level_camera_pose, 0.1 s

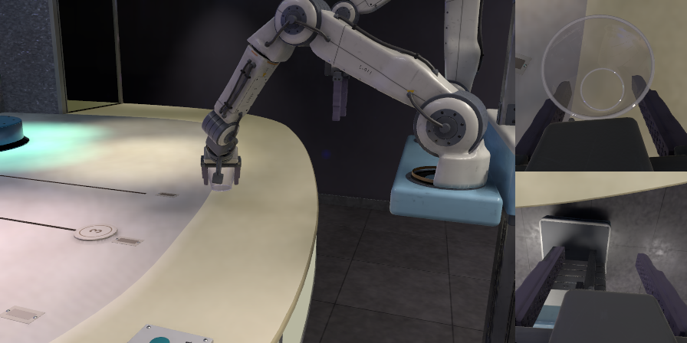R 214 167 1240, 0 100 0, 34 0 94, 80. L -93 344 1223, -5 70 71, 100 0 7, 68. Camera 1359, 0 25 97, 100 -1 0
R553542560500600500534500594080 L477586556495570571600500507068

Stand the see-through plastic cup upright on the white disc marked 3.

R554542560 L476586555494570571600500508066
